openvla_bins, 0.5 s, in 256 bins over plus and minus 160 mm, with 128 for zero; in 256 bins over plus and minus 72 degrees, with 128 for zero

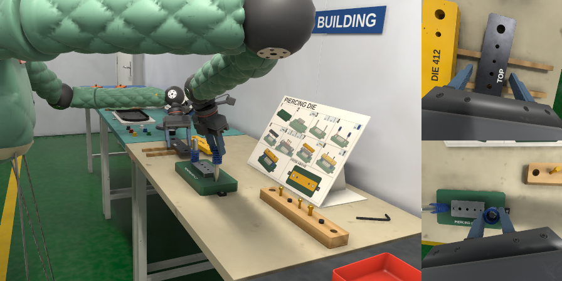R 21 28 1137, 25 84 48, 64 22 -73, 31. L -135 16 1555, 11 99 -12, -93 6 -37, 81. Base. Camera 1315, 4 -96 -26

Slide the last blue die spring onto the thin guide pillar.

127 165 138 128 128 128 1 128 128 128 128 128 128 187 128 128 128
